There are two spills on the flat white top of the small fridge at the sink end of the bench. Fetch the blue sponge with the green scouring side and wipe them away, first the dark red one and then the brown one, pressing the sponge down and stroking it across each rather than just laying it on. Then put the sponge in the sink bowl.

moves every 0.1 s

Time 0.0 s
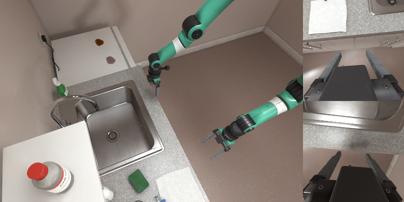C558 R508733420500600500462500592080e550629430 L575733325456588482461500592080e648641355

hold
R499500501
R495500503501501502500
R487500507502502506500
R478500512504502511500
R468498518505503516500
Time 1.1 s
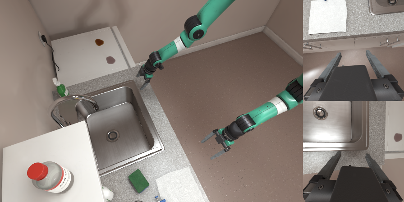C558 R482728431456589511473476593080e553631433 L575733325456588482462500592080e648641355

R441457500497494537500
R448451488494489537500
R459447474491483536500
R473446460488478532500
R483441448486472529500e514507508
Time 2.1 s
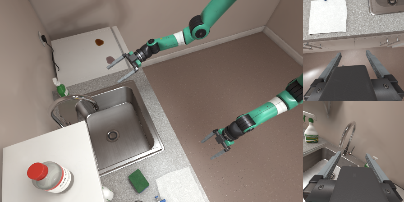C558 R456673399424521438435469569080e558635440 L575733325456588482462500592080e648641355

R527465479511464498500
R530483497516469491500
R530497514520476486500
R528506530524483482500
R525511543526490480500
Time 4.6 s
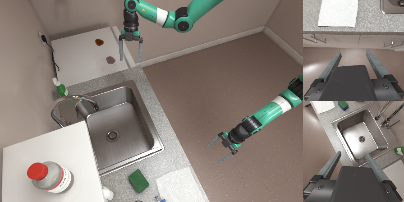C558 R477668413494590456401500515080e538626438 L584733319459588476449500586080e651641359

B507504567
B507504573
B507504577
B507505581
B508505583
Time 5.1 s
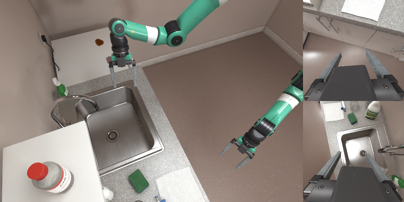C558 R474668373506590456401501488080e527626413 L603733311467588466428500570080e657641367

B508505583
B508505582
B507505580
B507504577
B507504572
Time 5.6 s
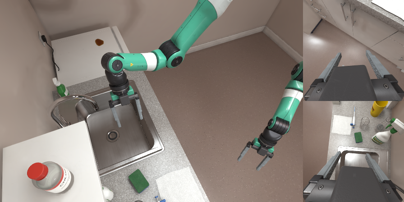C558 R485668329518590460408501460080e523626383 L625733307478588457411500546080e661641377

B507504566
B506503559
B505503551
B504502542
B503502533
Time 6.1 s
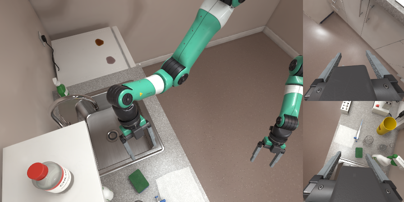C558 R499668301526590464419501442080e525626362 L641733309487588454404500526080e662641385

B502501523
B501501512
hold
hold
hold
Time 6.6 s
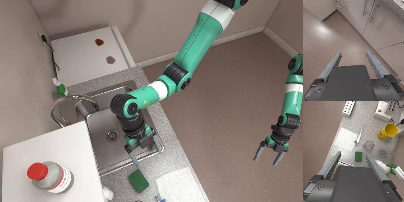C558 R503668296528590465421500438080e526626358 L644733310489588453402500522080e662641386

hold
hold
R500501500 L500501500
R500505500e500505500 L500505500e500505500
R500510500e500510500 L500510500e500510500
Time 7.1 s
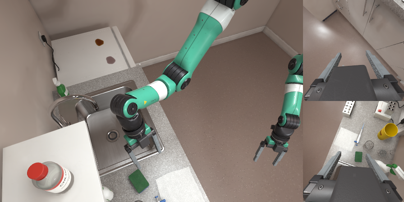C558 R503668296527590465421500438080e526627358 L644733310489588453402500522080e662641386

R500516500e500517500 L500516500e500517501
R500521500e500521500 L500521500e500521501
R500526500e500525500 L500526500e500525499
R500531500e501526501 L500531500e499526497
R500531500e501526501 L500530500e499526496
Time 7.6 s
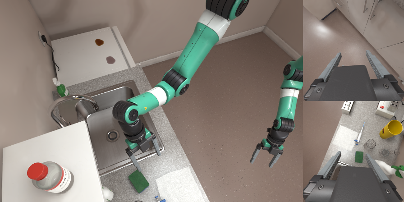C558 R503678296528590465421500438080e526636358 L644743310489588453402500522080e662651386

R500528500e501525501 L500528500e499525498
R500523500e500525500 L500523500e500524501
R500523500e500525500 L500523500e500525501
R500524500e500525500 L500524500e500525500
R500524500e500525500 L500525500e500525500
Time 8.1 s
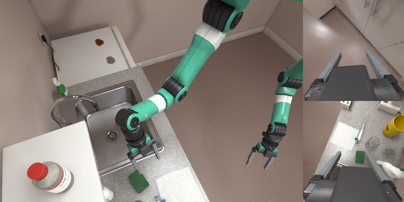C558 R503690296528590465421500438080e526647358 L644755310489588453402500522080e661662385

R500525500e500525500 L500525500e500525500
R500526500e500525500 L500525500e500525499
R500525500e500525500 L500525500e500525500
R500525500e500525500 L500525500e500525500
R500523500e500525500 L500524500e500525501
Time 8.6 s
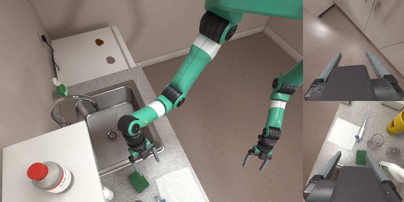C558 R503701296528590465421500438080e526659358 L644767310489588453402500522080e661674385

R500524500e500525500 L500524500e500525501
R500526500e500525500 L500525500e500525499
R500524500e500525500 L500524500e500525500
R500524500e500525500 L500524500e500525500
R500525500e500525500 L500525500e500525500
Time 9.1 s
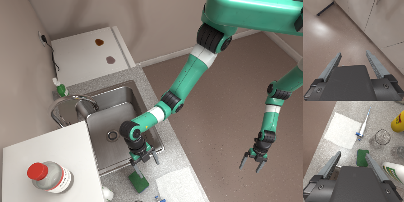C558 R503712296528590465421500438080e526670358 L644777310489588453402500522080e661685385

R500525500e500525500 L500525500e500525500
R500525500e500525500 L500525500e500525499
R500524500e500525500 L500524500e500525500
R500521500e499524499 L500521500e501524502
R500516500e499521499 L500516500e501521504
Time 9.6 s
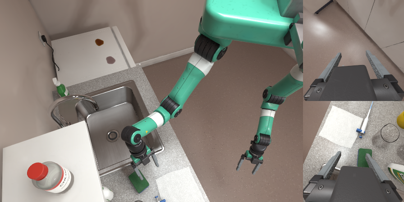C558 R503724296528590465421500438080e526681358 L644789310489588453402500522080e661696385

R500509500e499514499 L500509500e501514503
hold
hold
hold
R490506495 L500501500
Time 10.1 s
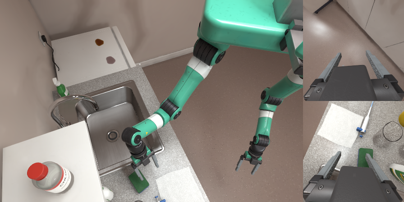C558 R503726296528590465421500438080e526685358 L644791310489588453402500522080e662699386

R479511490
R467518485
R464523484500501501500
R472529488
R483533493
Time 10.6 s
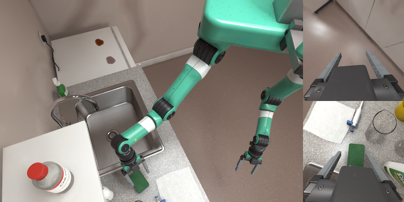C558 R491734290528590465421501439080e517674352 L644791310489588453402500522080e662699386

R493533498
R497530499
R499519500
hold
hold
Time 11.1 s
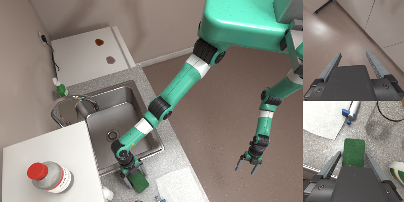C558 R489745290527590465421500439080e514669350 L644791310489588453402500522080e662699386

R500501500500500500460
R500500499500500500460
R500500499500500500460
R500500500500500500460
hold
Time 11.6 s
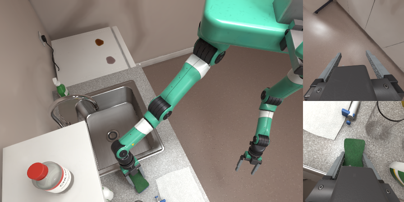C558 R489745290527590465421500439048e514668349 L644791310489588453402500522080e662699386

hold
hold
hold
R500501500500500500496
hold
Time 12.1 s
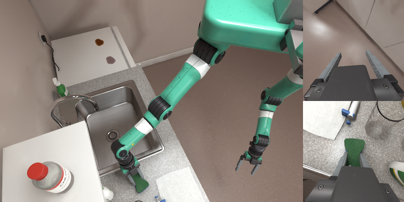C558 R489745290527590465421500439037e513668349 L644791310489588453402500522080e662699386

hold
hold
R500491500
R500479501
R499466508500501500500
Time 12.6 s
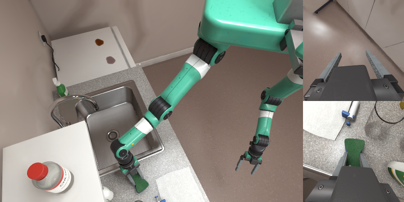C558 R489742290527590465421500439036e514670350 L644791310489588453402500522080e662699386

R498461517500503500500
R496470527500508500500
R495483534500514500500
R493496542501518499500
R491502547501520499500
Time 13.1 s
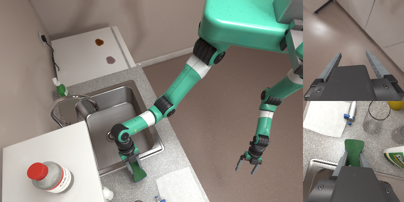C558 R487730301521590461413499451036e520683361 L644791310489588453402500522080e662699386

R490505550501519499500
R490505548500518500500
R493504540501515500500
R494503529501511500500
R497502516501506500500
